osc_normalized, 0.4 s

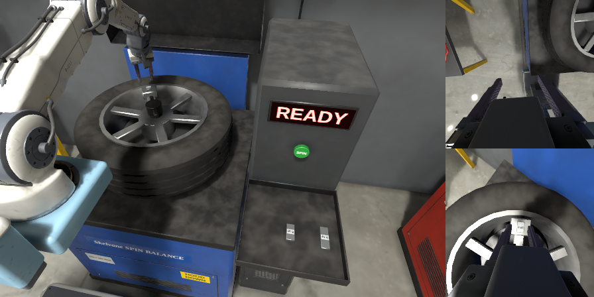R 935 -74 53, 29 18 -94, 51 -86 0, 34. L 645 294 256, 0 0 -100, 0 -100 0, 80. Camera 62 -552 570, 71 14 -69, 19 -98 0

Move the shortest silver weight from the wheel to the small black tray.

[0.025, -0.007, -0.213, 0.000, -0.001, -0.014, 0.14, 0.000, 0.000, 0.000, 0.000, 0.000, 0.000, -1.00]
